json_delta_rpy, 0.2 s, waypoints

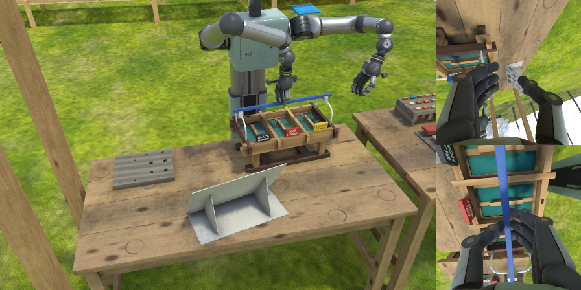R 329 75 323, -6 0 -100, -100 -5 6, 6, tips 0 -14 144, 23 9 146, 0 9 146, -23 9 146. L 451 414 383, 29 -50 -81, 95 8 29, 34, tips 0 27 145, 23 -25 147, 0 -25 147, -23 -25 147. Base. Camera 1880 -499 1251, -80 12 -59, 19 98 -6

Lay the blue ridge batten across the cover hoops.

{"right": {"position": {"x": -2.9, "y": 0.4, "z": -1.2}, "rotation": {"roll": -0.1, "pitch": 0.1, "yaw": 0.1}, "grip": 0.00, "thumb": {"thumb_x": 0.0, "thumb_y": 26.4, "thumb_z": -13.3}, "index": {"index_x": 0.0, "index_y": -15.3, "index_z": -7.3}, "middle": {"middle_x": 0.0, "middle_y": -15.6, "middle_z": -7.7}, "ring": {"ring_x": 0.0, "ring_y": -18.6, "ring_z": -9.0}}, "left": {"position": {"x": -0.1, "y": 0.1, "z": 0.0}, "rotation": {"roll": 0.1, "pitch": 0.0, "yaw": 0.0}, "thumb": {"thumb_x": 0.0, "thumb_y": -0.1, "thumb_z": 0.0}, "index": {"index_x": 0.0, "index_y": 0.6, "index_z": -0.1}, "middle": {"middle_x": 0.0, "middle_y": 0.6, "middle_z": -0.2}, "ring": {"ring_x": 0.0, "ring_y": 0.6, "ring_z": -0.1}}, "base": {"forward": 0.0, "left": -0.1, "turn_left": 0.0}}
